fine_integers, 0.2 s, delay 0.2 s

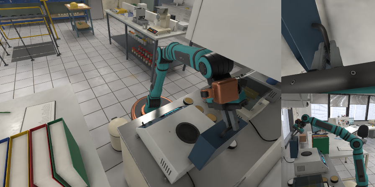R 318 719 1270, 0 67 -75, 1 75 67, 10. Camera 747 778 1657, -41 -62 -67, -85 52 4
31833,71914,126963,90,29352,11184,987

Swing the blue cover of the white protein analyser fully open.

31804,72283,126873,-84,29302,11246,2582
